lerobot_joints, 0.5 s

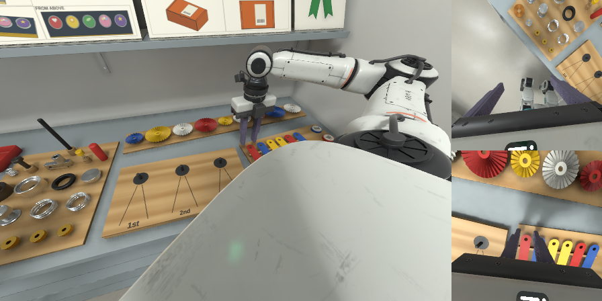R joints 76 97 -71 121 94 -93 55, 315 -445 40, 0 0 -100, -52 -86 0, 34. L joints 132 44 -99 103 -55 103 -102, 382 198 247, 0 0 -100, 30 -95 0, 128. Torso joints 284. Base. Head -52 46. Camera 120 -63 415, 43 -55 -72, -78 -62 0
{"right_j1.pos": 75.9, "right_j2.pos": 96.9, "right_j3.pos": -71.0, "right_j4.pos": 120.9, "right_j5.pos": 94.2, "right_j6.pos": -93.3, "right_j7.pos": 55.5, "right_grip.pos": 27, "left_j1.pos": 132.4, "left_j2.pos": 44.2, "left_j3.pos": -98.9, "left_j4.pos": 103.1, "left_j5.pos": -55.3, "left_j6.pos": 103.2, "left_j7.pos": -101.7, "left_grip.pos": 100, "t1.pos": 284.3, "forward.pos": 0.0, "left.pos": 0.0, "turn_left.pos": 0.0, "pan.pos": -51.7, "tilt.pos": 45.9}

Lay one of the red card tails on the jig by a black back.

{"right_j1.pos": 74.7, "right_j2.pos": 96.8, "right_j3.pos": -72.1, "right_j4.pos": 120.9, "right_j5.pos": 93.1, "right_j6.pos": -91.3, "right_j7.pos": 55.5, "right_grip.pos": 27, "left_j1.pos": 132.4, "left_j2.pos": 44.2, "left_j3.pos": -98.9, "left_j4.pos": 103.1, "left_j5.pos": -55.3, "left_j6.pos": 103.2, "left_j7.pos": -101.7, "left_grip.pos": 100, "t1.pos": 284.3, "forward.pos": -0.1, "left.pos": 0.0, "turn_left.pos": 0.0, "pan.pos": -51.6, "tilt.pos": 45.8}
